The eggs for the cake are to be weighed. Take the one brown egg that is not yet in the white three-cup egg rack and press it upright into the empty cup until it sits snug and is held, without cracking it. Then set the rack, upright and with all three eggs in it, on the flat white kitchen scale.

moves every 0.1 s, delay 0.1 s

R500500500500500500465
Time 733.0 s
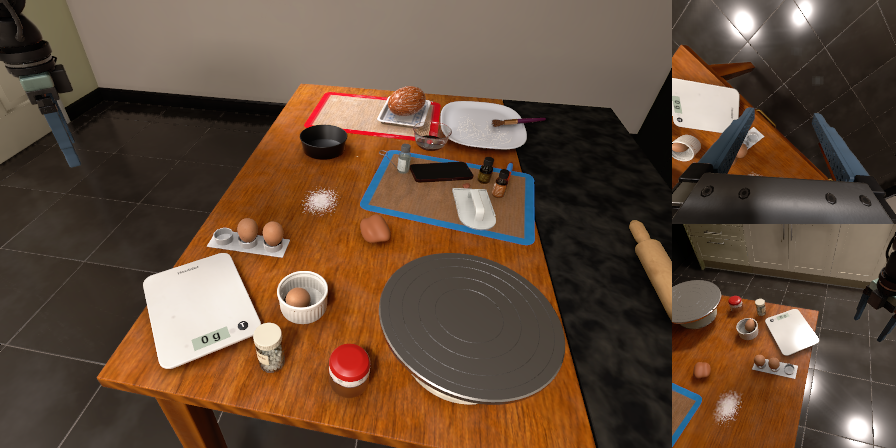C540 R384595410500600500446500584080e330535358

R505500498500499500500
R513501495500498500500
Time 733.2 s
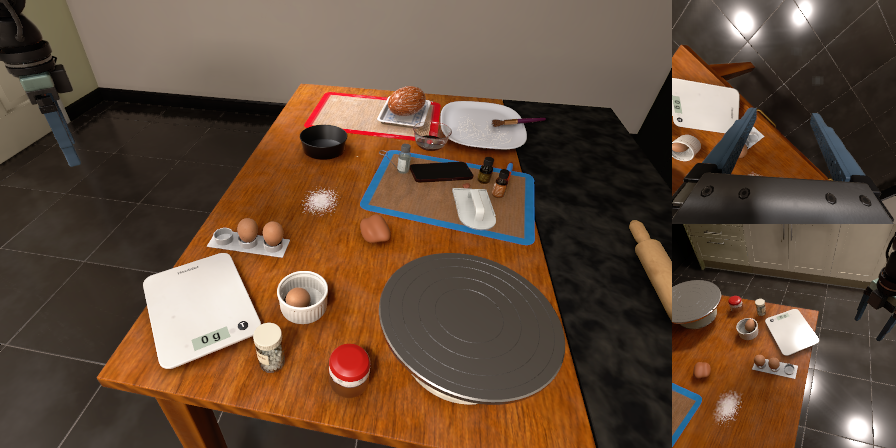C540 R384595410500600500446500584068e330535358

R525502490501497499500
R536503486502496499500
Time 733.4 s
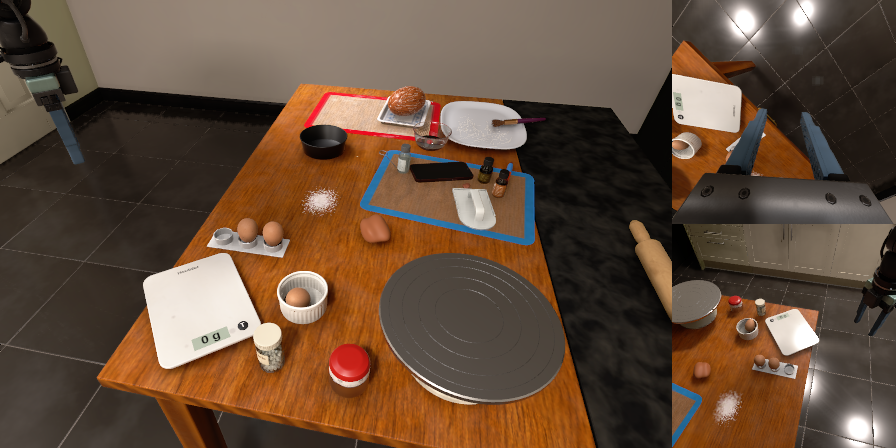C540 R388595408500600500445500583045e331536358

R545503483502494499500
R552503480501493498500
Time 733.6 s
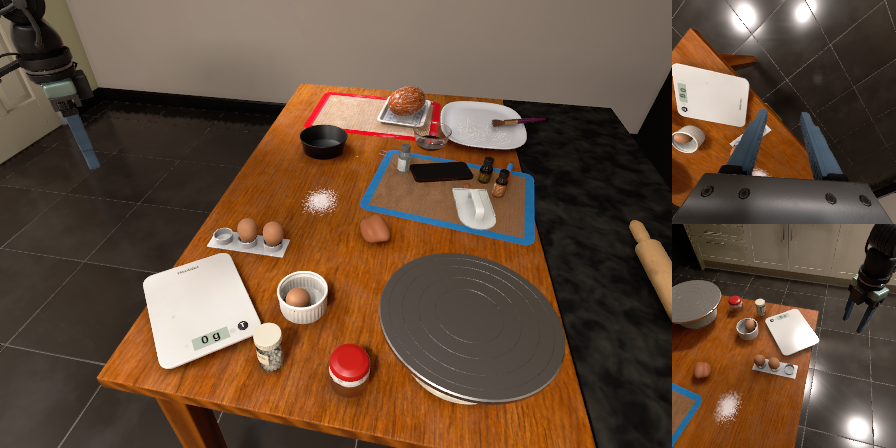C540 R397596405501600502442499581045e335538358

R555504479501493498500
R555504479502493498500e533504506
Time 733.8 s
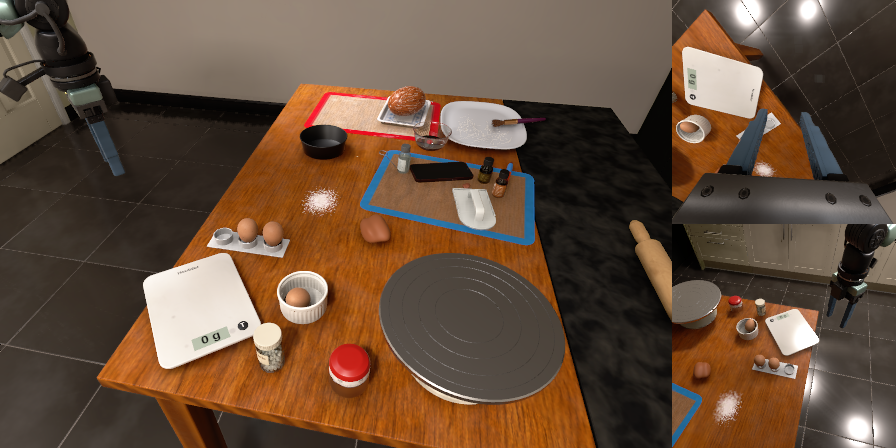C540 R412597399502600503436499577045e346541360

R555504479502492498500e534502506
R555504479502492497500e537502504
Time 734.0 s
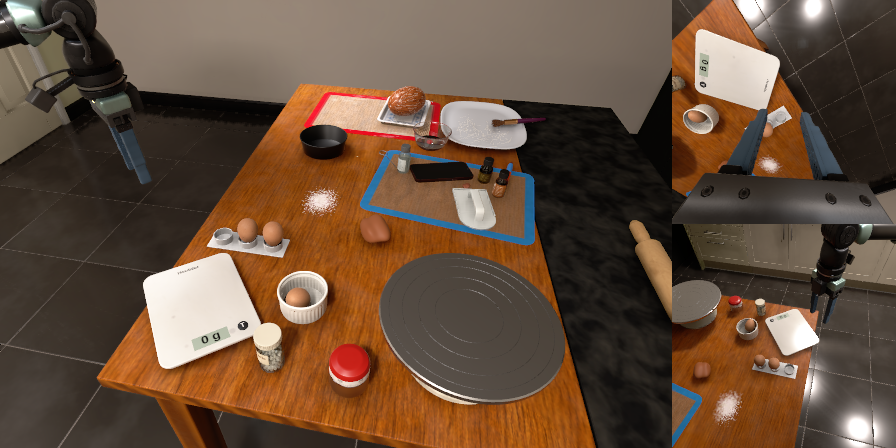C540 R421597396503600504433499574045e349541361

R555504479502493498500e539500503
R556504479502493498500e542497502
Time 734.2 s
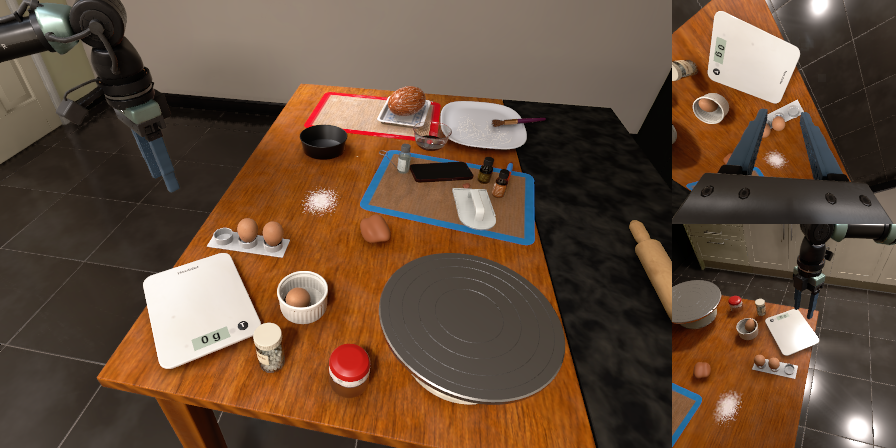C540 R433598391504600506429499570045e358541362

R556504479502493497500e543495501
R555504478502493497500e544492499
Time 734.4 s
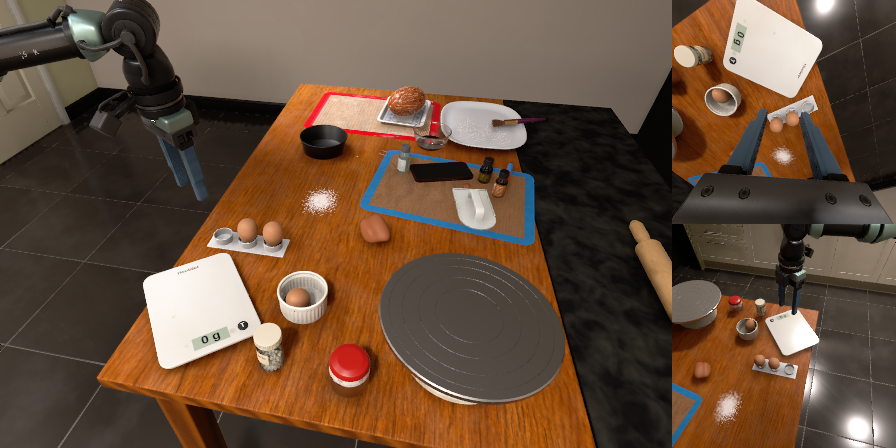C540 R446599386505600507425499566045e367540363

R555503479502493498500
R556503479502492498500
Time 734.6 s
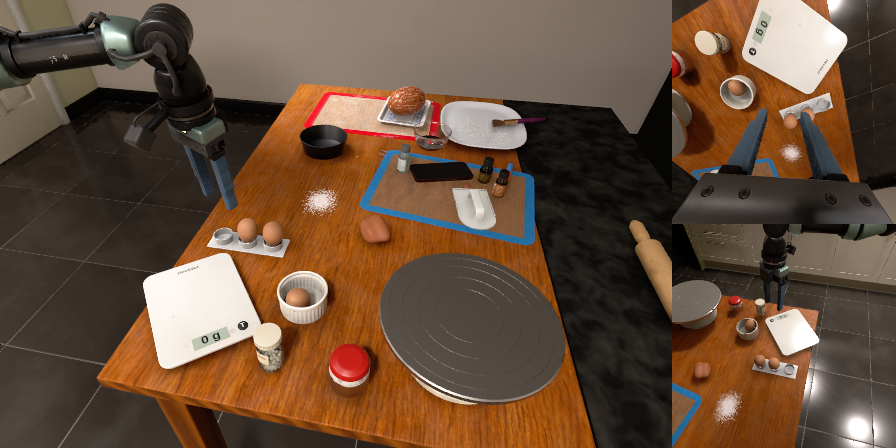C540 R461600381506599509420499561045e383537362

R552503480502493497500
R547503482502494497500
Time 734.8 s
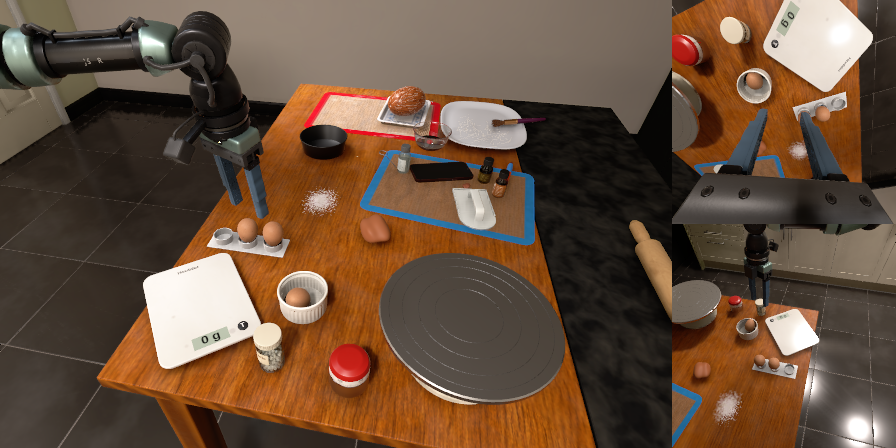C540 R470601377506599511418499557045e389535361

R537502486502495498500
R526501490501497499500
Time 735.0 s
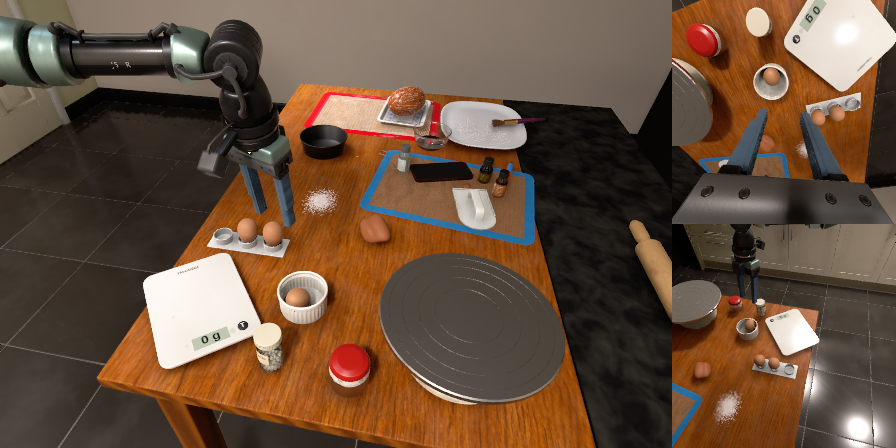C540 R480602373507599513415499553045e398532358

R516500495
R507500499500499499500
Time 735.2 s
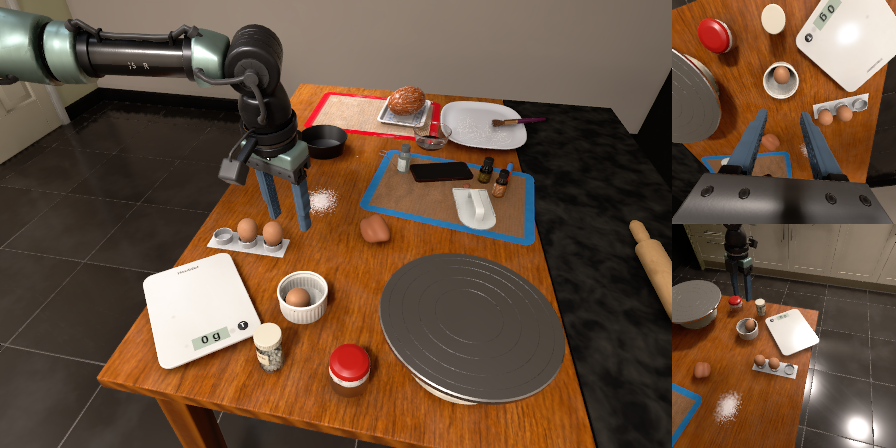C540 R485602371507599513414499551045e406529354

hold
hold
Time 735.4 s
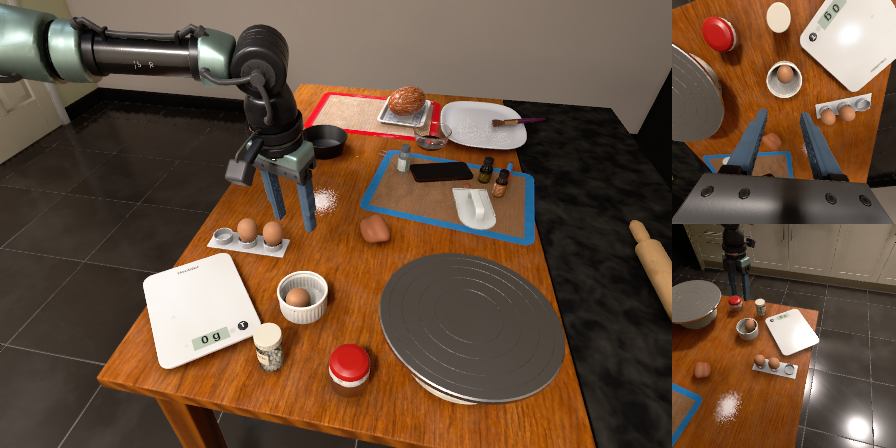C540 R486602371508599513414500551045e407528354

R499500500
hold
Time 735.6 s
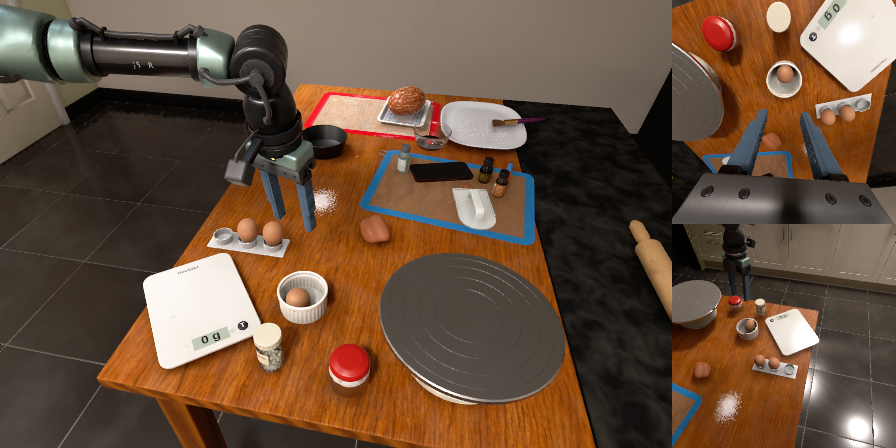C540 R485602371508599513414500551045e406529354

R500501500
R500505500e499503502
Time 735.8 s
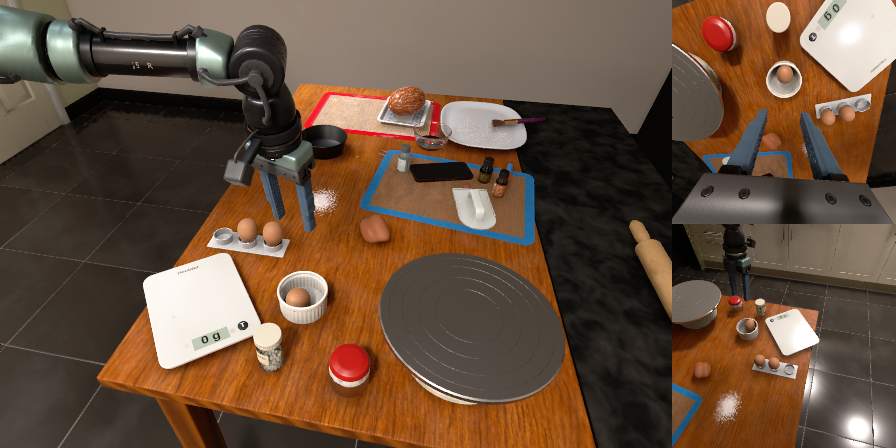C540 R485602371508599513414500551045e406529354

R500511500e499510503
R500517501e499518501
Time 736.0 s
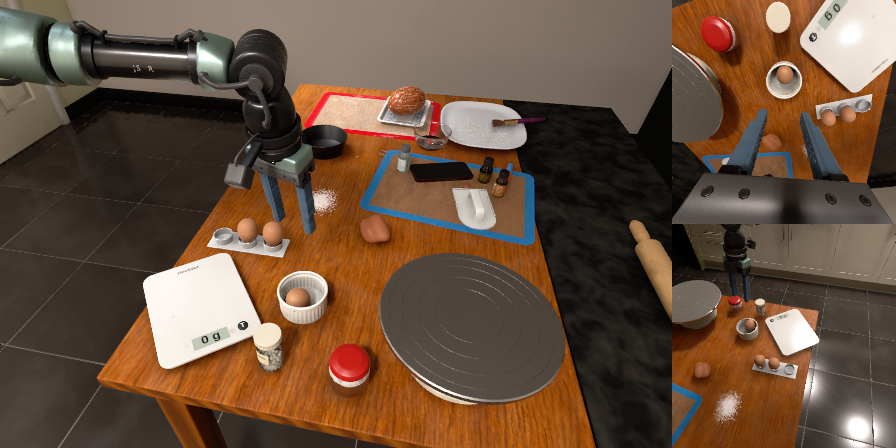C540 R485604371508599513414500551045e406529354

R500523500e500522499
R500528499e501523498
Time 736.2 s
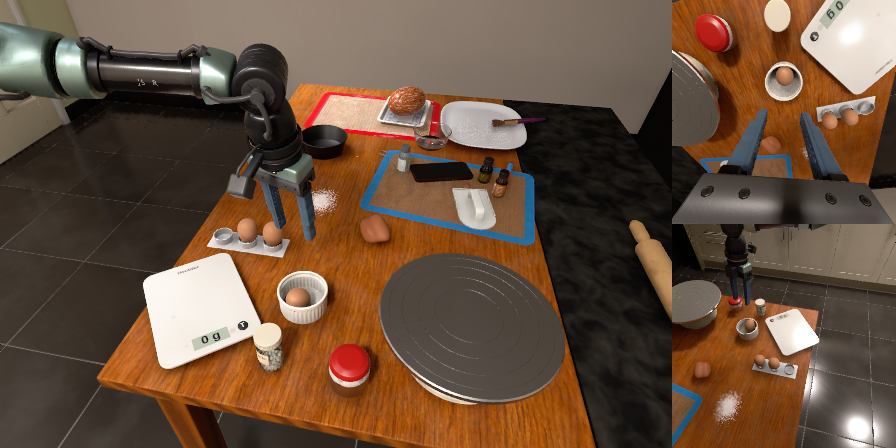C540 R485608371508599513414500551045e406533355

R500526499e500522499
R500521500e500521500
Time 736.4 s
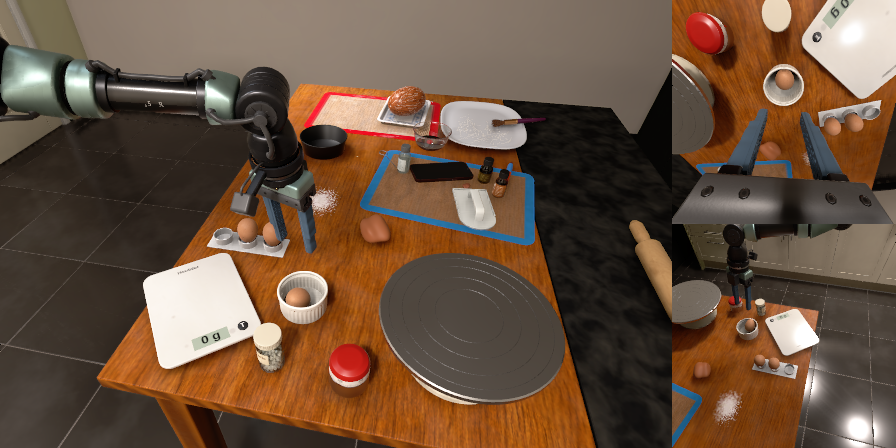C540 R485615371508599513414500551045e406538354

R500520501e500521500
R500520500e499521500
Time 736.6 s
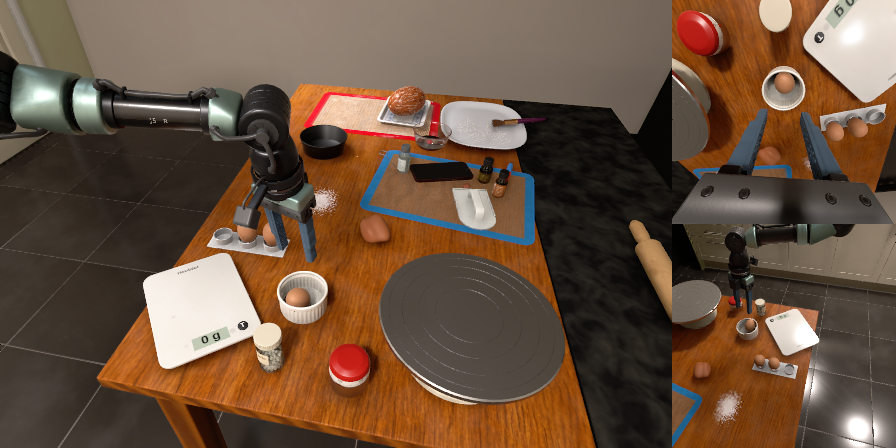C540 R485620371508599513414500551045e406545354

R500520500e499521500
R500520500e500521500
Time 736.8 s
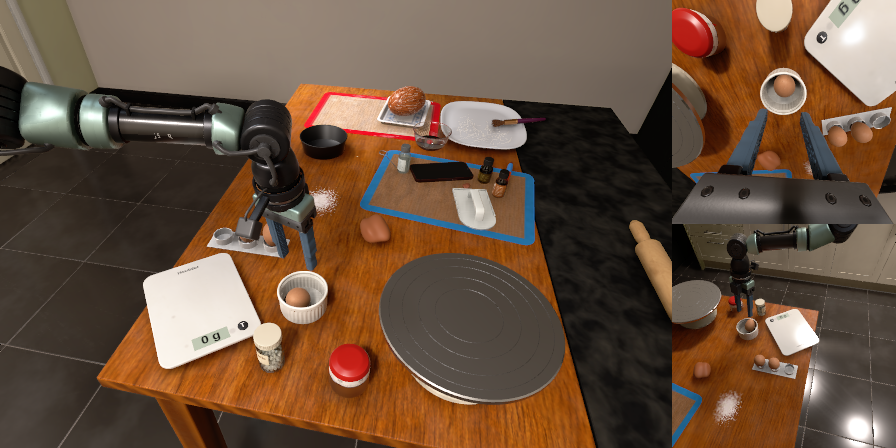C540 R485624371508599513414500551045e406548354

R500521500e500521500
R500519500e499521501
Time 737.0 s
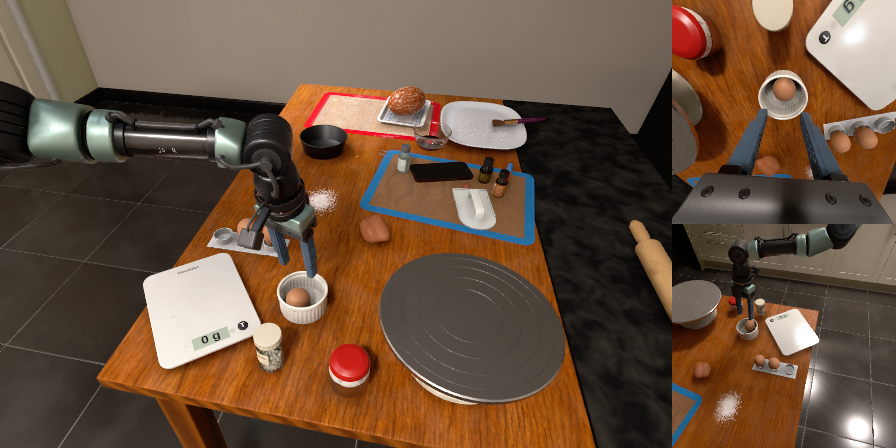C540 R485628371508599513414500551045e406552354

R500513500e499518503
Re499509502
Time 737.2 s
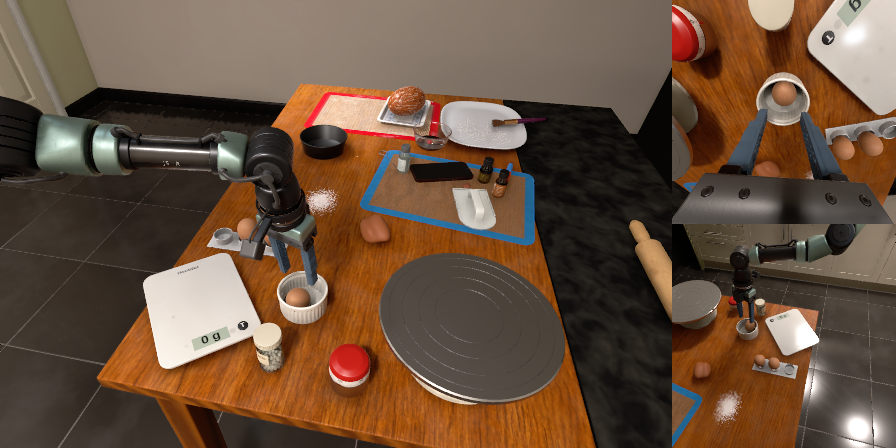C540 R485632371508599513414500551045e406557354

hold
hold
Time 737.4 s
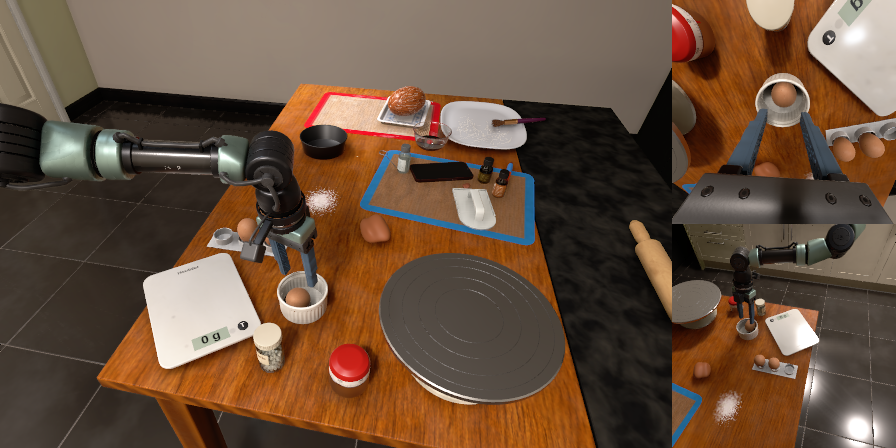C540 R485633371508599513414500551045e406560355

hold
hold
R501507500498500501500
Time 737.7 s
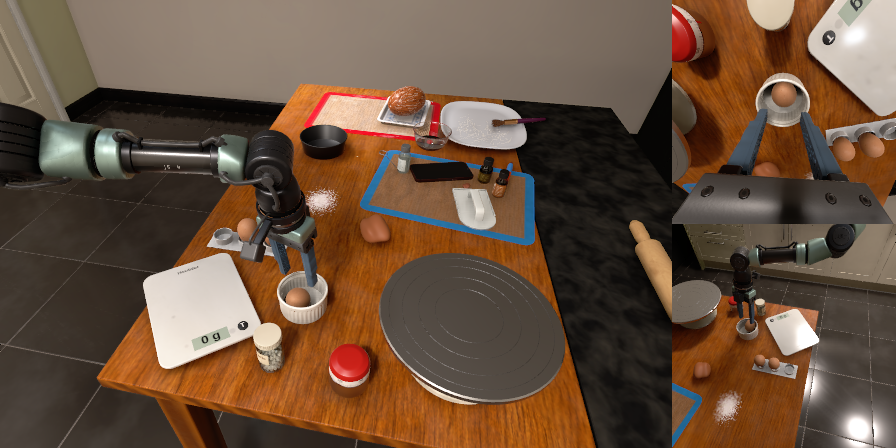C540 R485633371508599513414500551045e406559355

R502513500496499502500
R501519500497499502500
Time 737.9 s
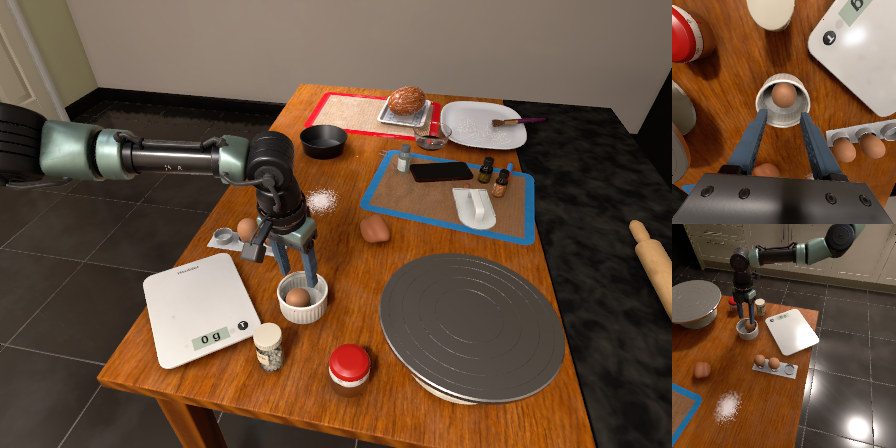C540 R485635371507599511414500551045e409558353

R500522500
R499519500
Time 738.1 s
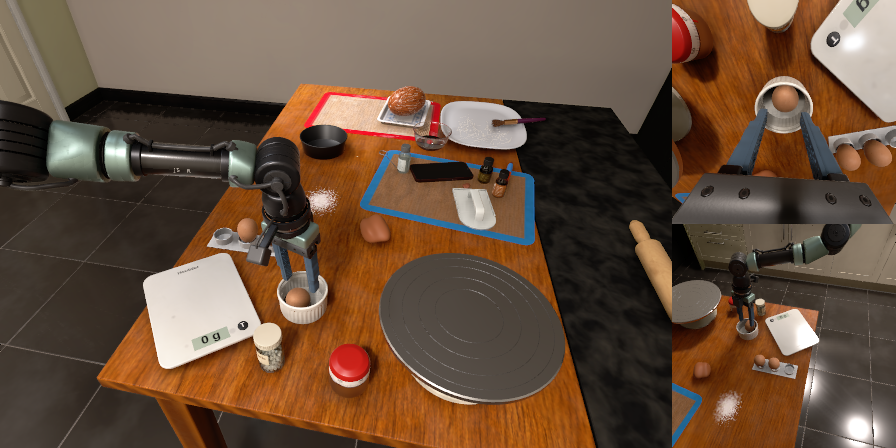C540 R486638371505599510413500550045e410558352

R500514499
R500512499
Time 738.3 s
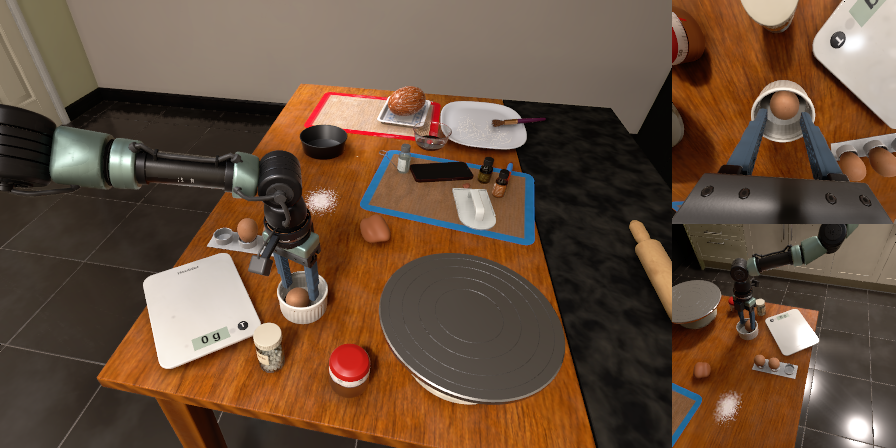C540 R485642371505599509413500550045e411558350

R499510498
R499506499
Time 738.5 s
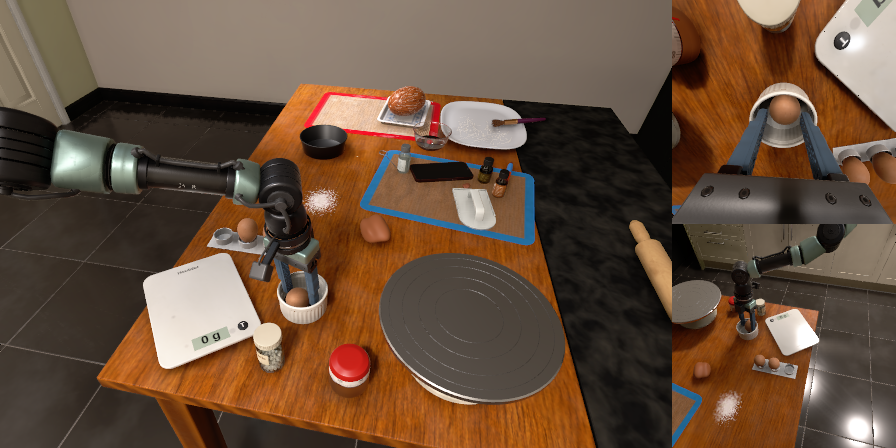C540 R485645371505599509413500550045e412558349

hold
hold
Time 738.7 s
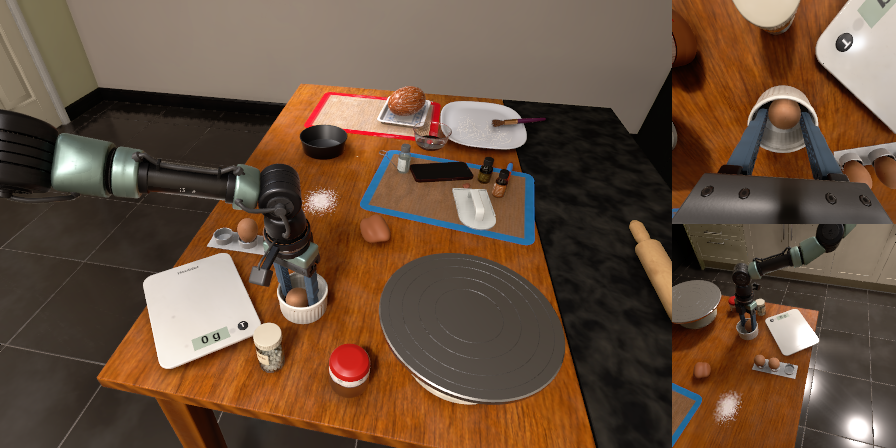C540 R485647371505599510413500550045e412559348

hold
R500500500500500500497
hold
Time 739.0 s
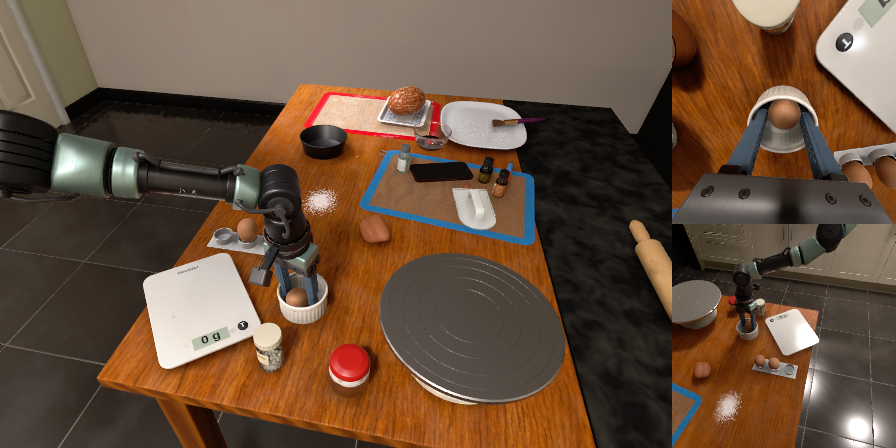C540 R485647371505599510413500550045e412559348

R500500500500500500497
hold
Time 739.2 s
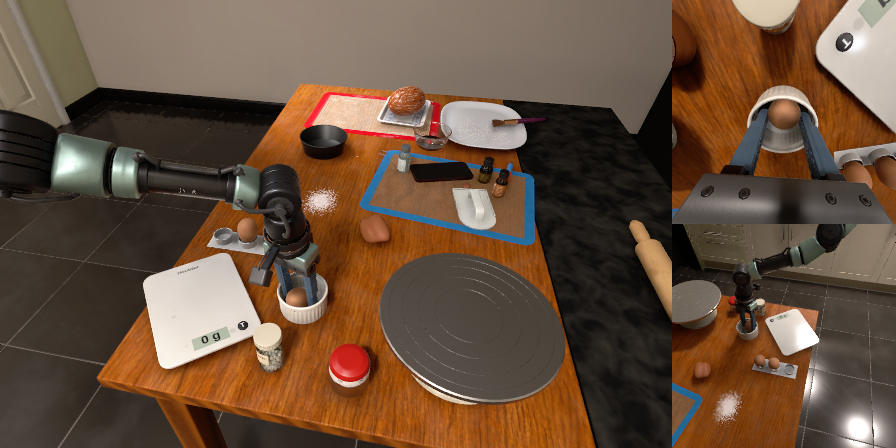C540 R485647371505599510413500550042e412559348

hold
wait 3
R500496500
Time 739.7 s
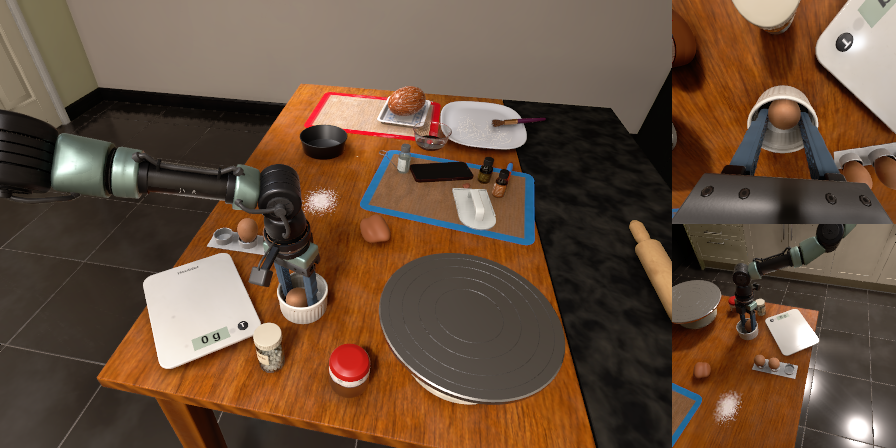C540 R485647371505599510413500550042e412559348

R500493500
R500492501
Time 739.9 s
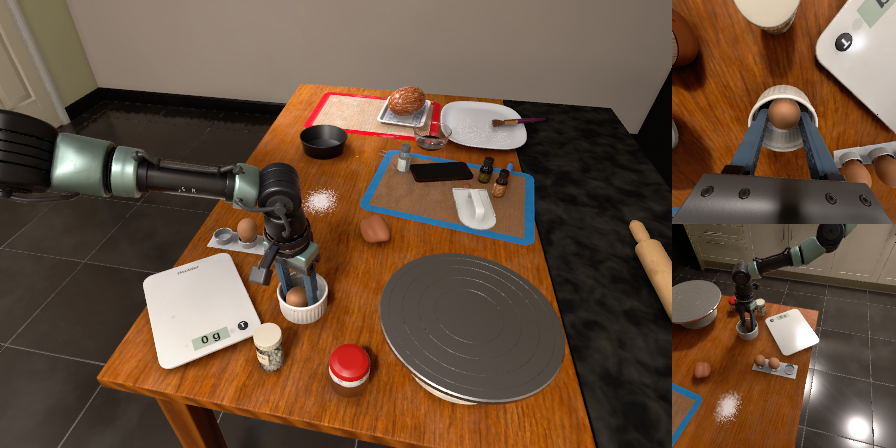C540 R485645371505599510413500550042e412559349

R500491501
R501490501
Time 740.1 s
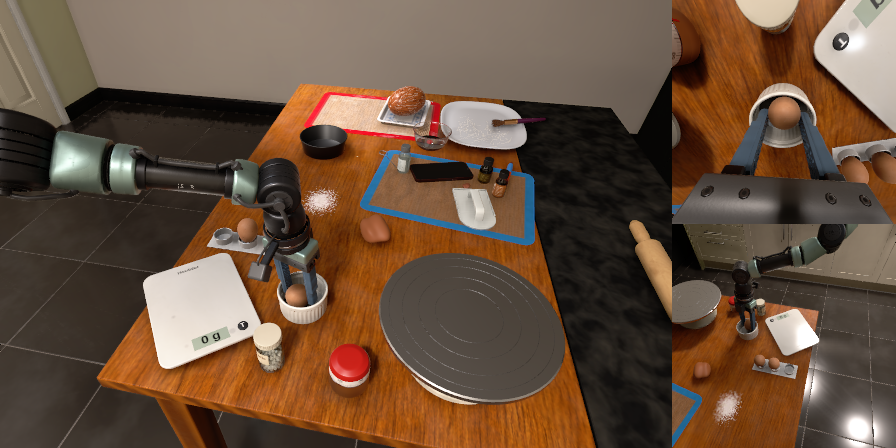C540 R485644371505599510413500550042e411559349

R501491500
R500490500
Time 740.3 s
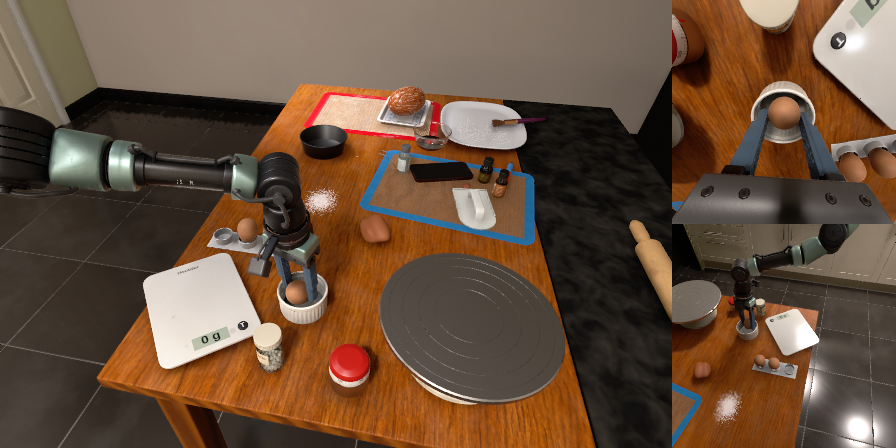C540 R486641371505599510413500550042e411559350

R500488501
R500480501
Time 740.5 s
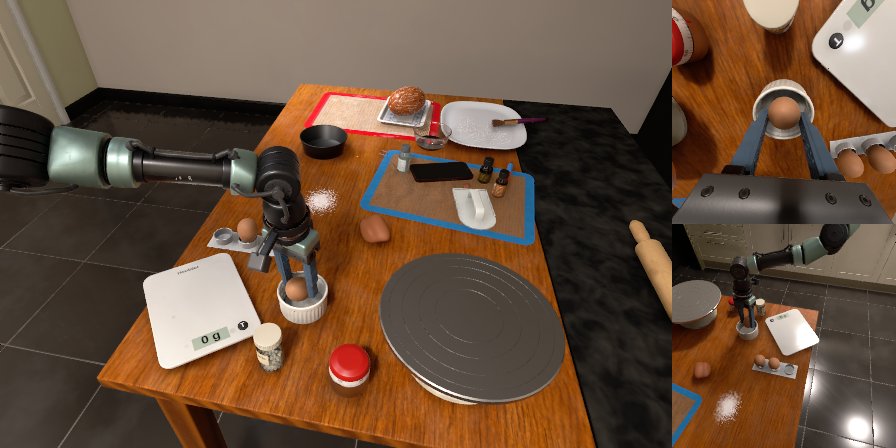C540 R485639371505599510413500550042e410559351

R498472502499498500500
R489473510495490498500e483500518
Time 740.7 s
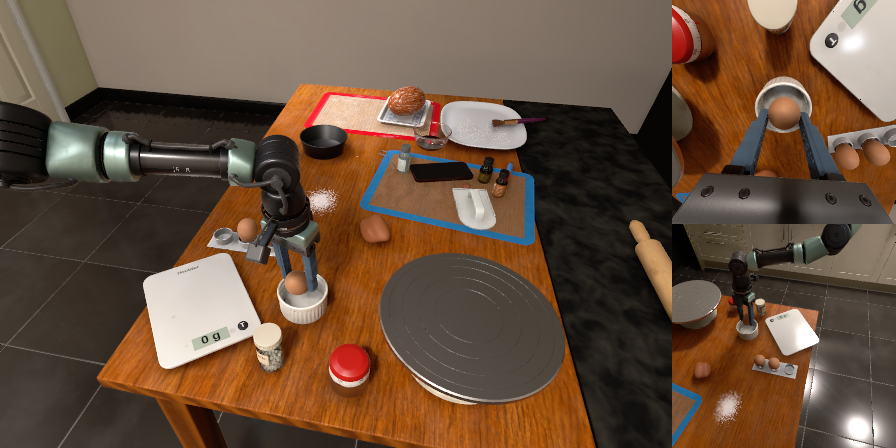C540 R485632371505599509413500549042e408558354

R480478519492481496500
R474488524490476495500
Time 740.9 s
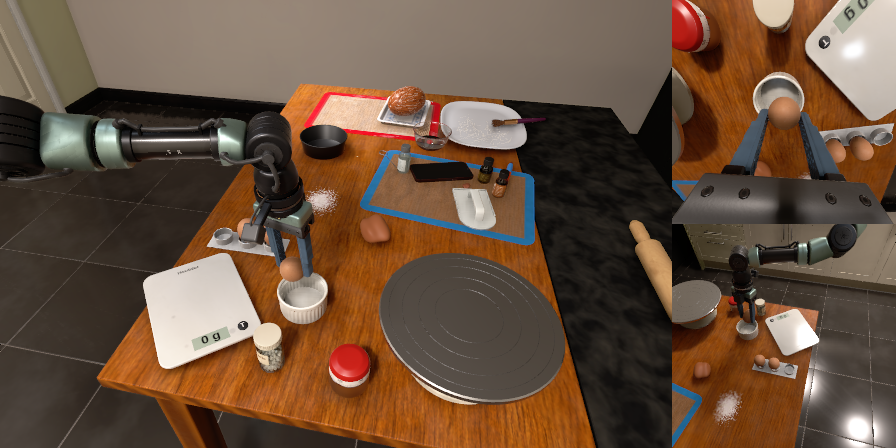C540 R481627375508600504407506536042e402559359

R473497525489473494500
R473501525488472494500
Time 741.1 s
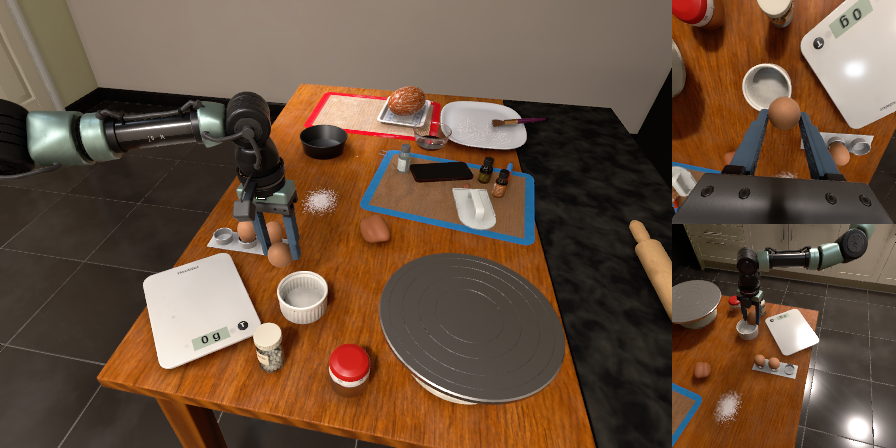C540 R476626380511599500403511522042e398561360

R474501525488472494500
R475501525489472494500
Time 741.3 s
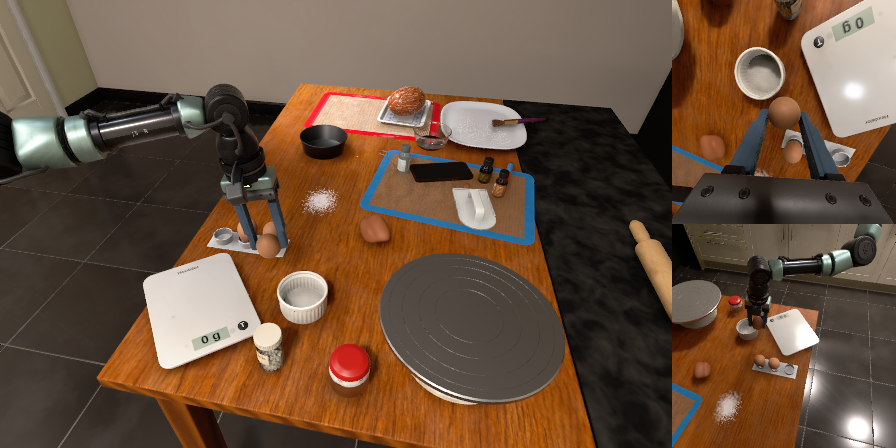C540 R470626385517598493401516499042e391564361

R475501525489472494500e473512501
R475501525489472494500e475510500
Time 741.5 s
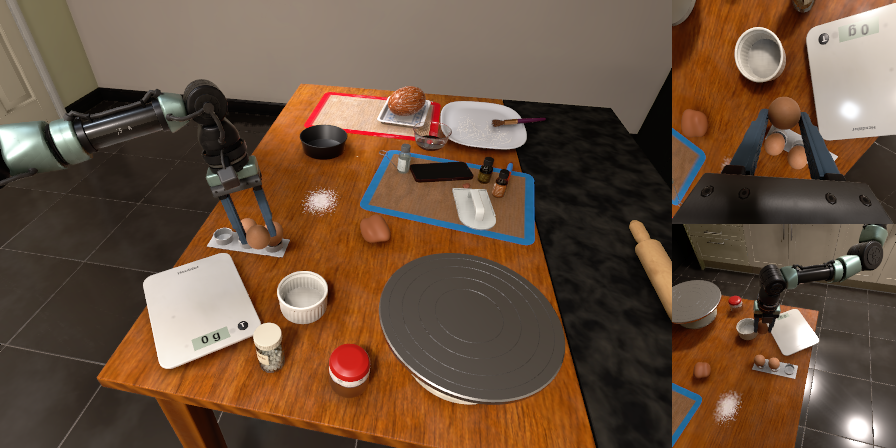C540 R465627391523597489405520476042e386568361

R476500525489472494500
R476500525489472494500
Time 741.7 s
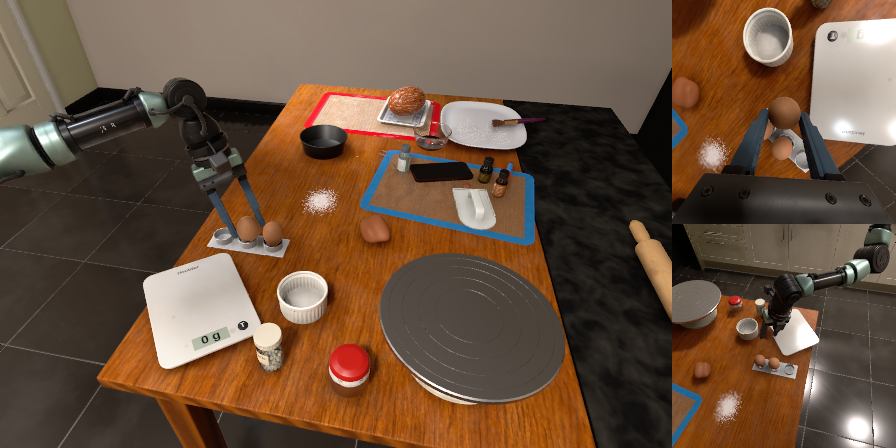C540 R459627396530594487414521454042e380570361

R475500526489472494500
R474500528489472494500
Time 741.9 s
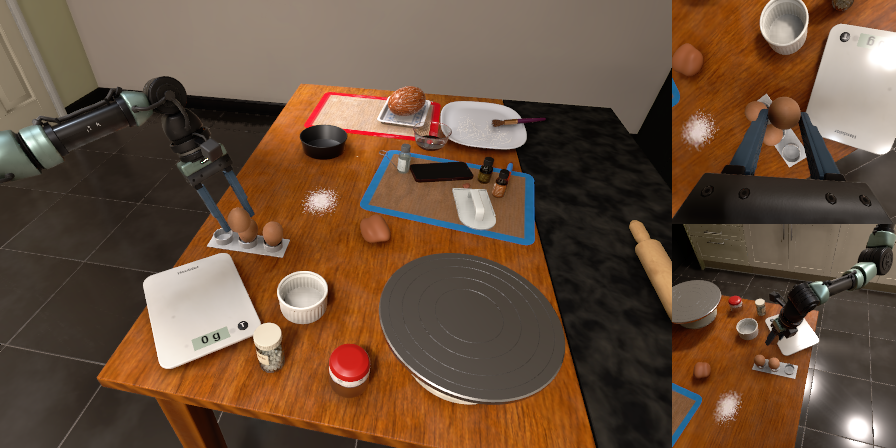C540 R454627402538591486427521435042e375572360

R474500528489473494500
R475503526490475494500
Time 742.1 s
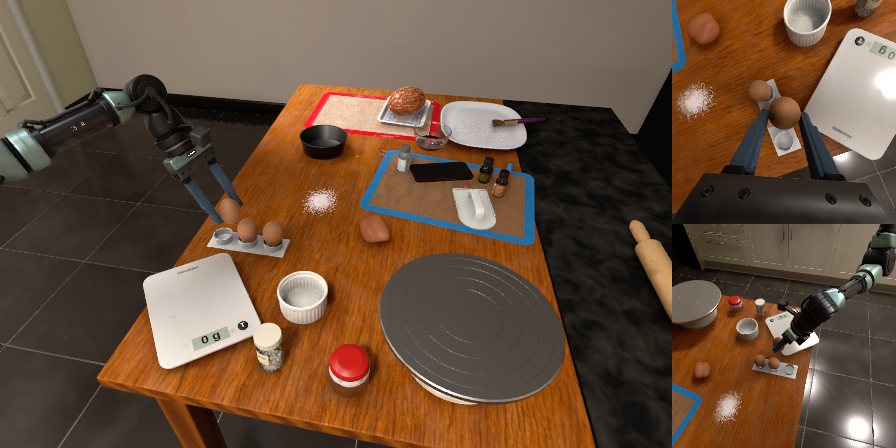C540 R447627410547587488448516416042e370575358

R478507524492478495500
R485512516495486497500
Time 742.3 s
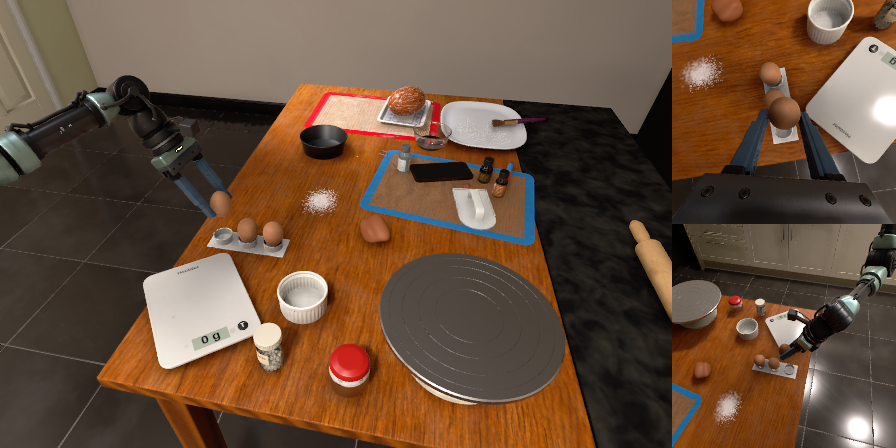C540 R442628415552585491464512408042e368576357

R493515508497494499500
R498510502499498500500
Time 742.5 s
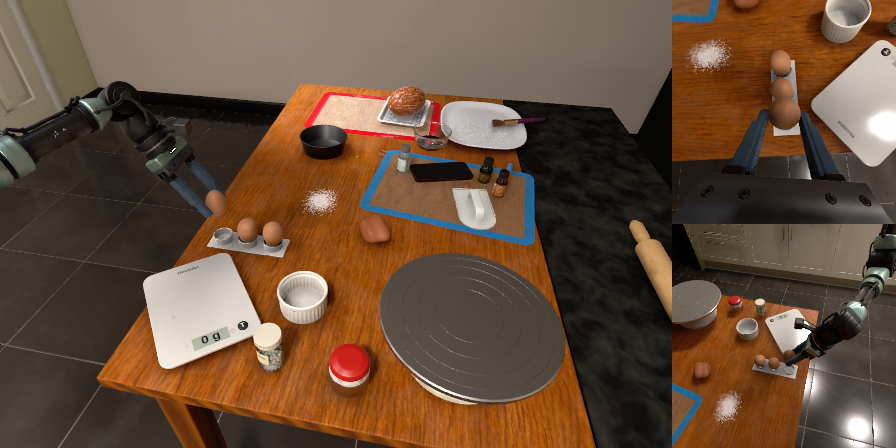C540 R440631417554584491468511406042e367576357

hold
R500500500
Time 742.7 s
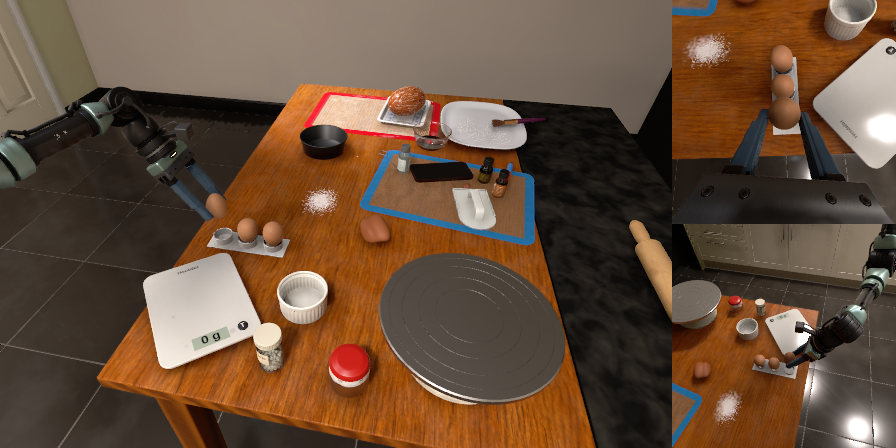C540 R440632417554584492469510405042e368576357

hold
R500501500500500500496
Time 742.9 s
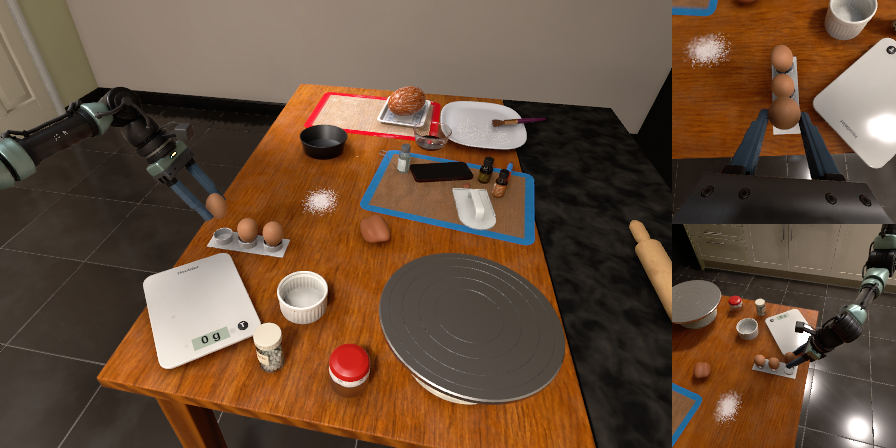C540 R440632417554584492469510405042e368576357

R500506500500498499500
R500512499499496499505
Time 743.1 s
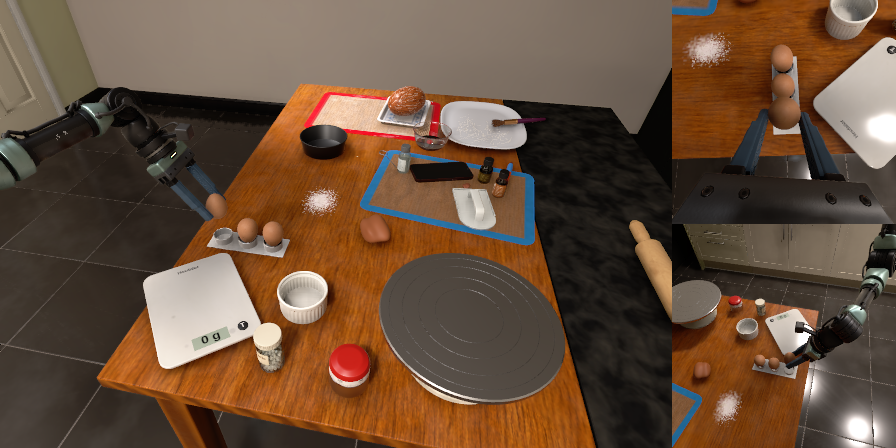C540 R440633417554584492470510405041e368576357

R500518499499495499500
R500522500499495498500
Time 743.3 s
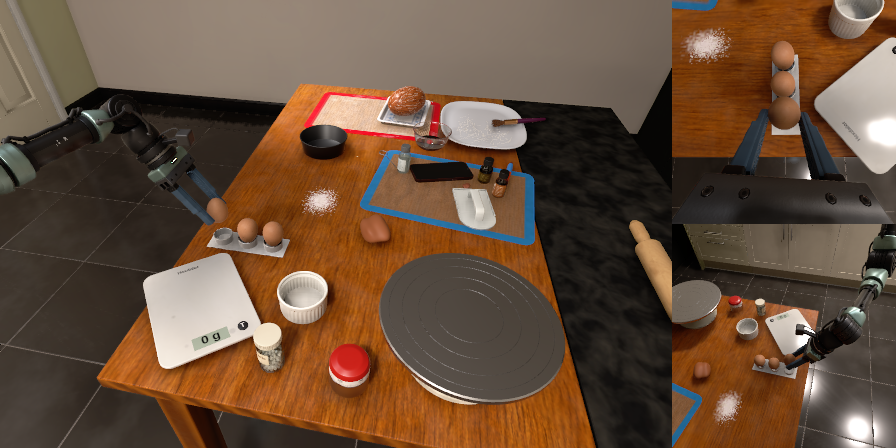C540 R440637417555583493474510404041e368577356

R500521501499496498500e499500500
R500518500
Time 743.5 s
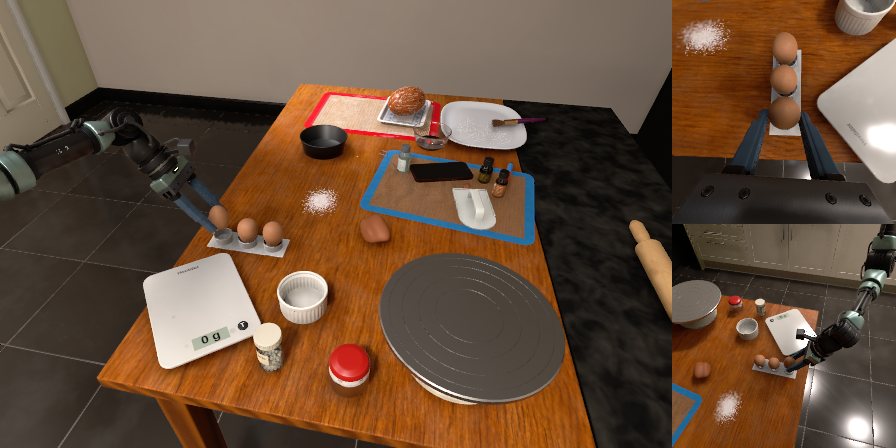C540 R440641417557582494477509403041e368577355

R500513500500499500500
R500508500
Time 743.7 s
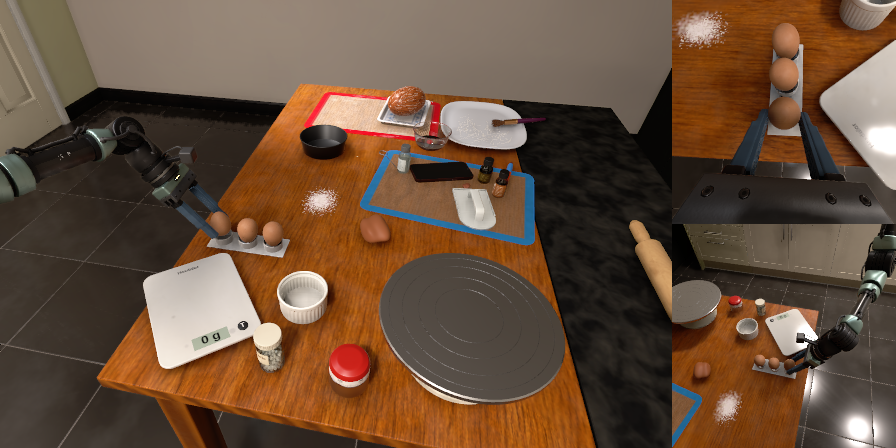C540 R440645417557582494478509403041e368577356

R500506501
R500505500
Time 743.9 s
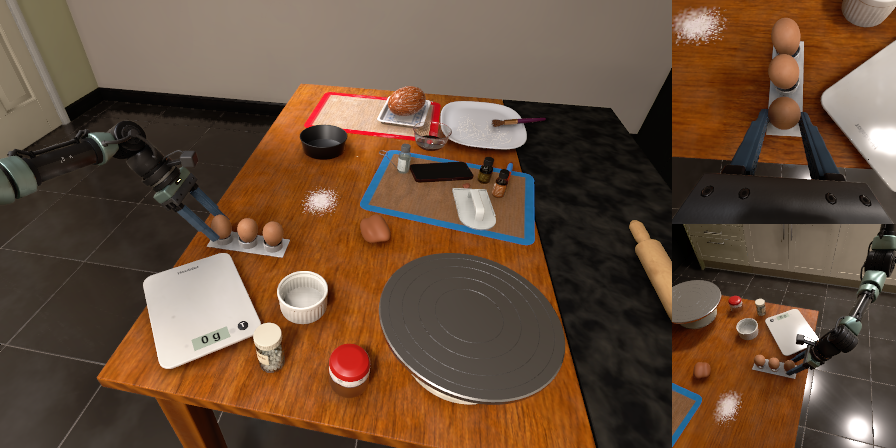C540 R440646417557582495478509403041e368577356

hold
hold
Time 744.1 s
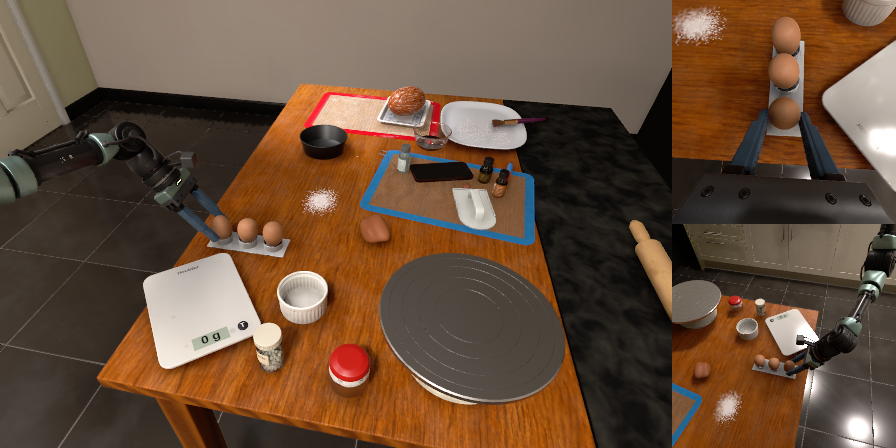C540 R440647417557582495478509403041e369576356

R500502499500500501512
R500500499
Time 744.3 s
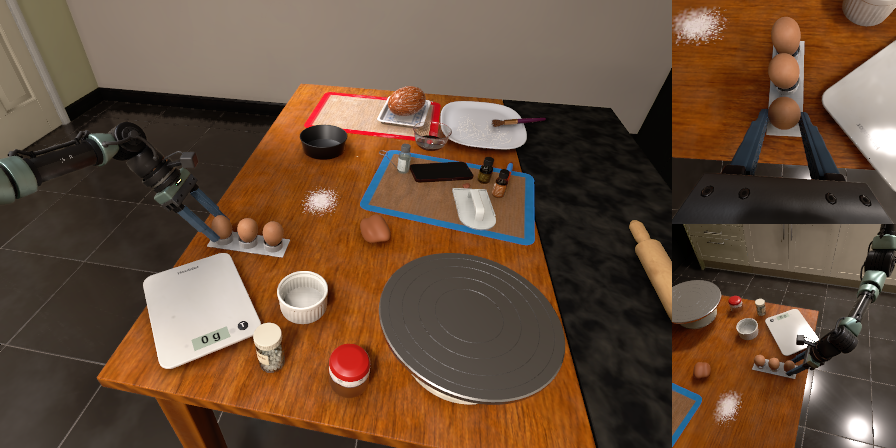C540 R440647417557582495478509403041e369576356

R500499500
hold
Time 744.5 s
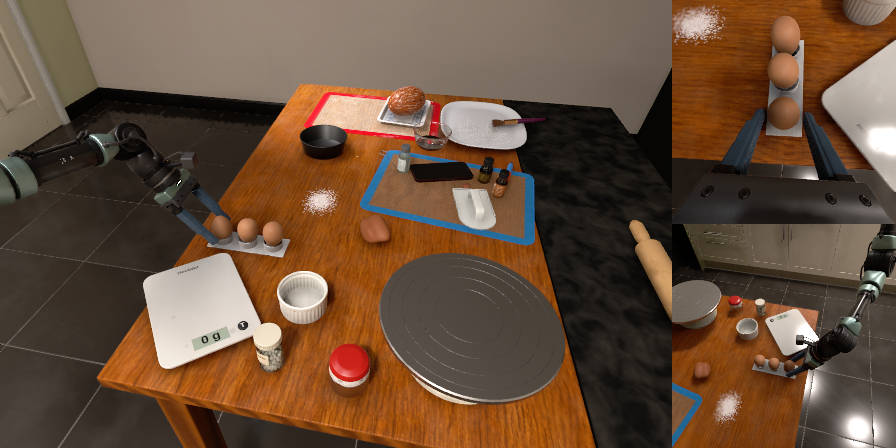C540 R440647417557582495478509403053e369577356

hold
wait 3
R506502499499499500500
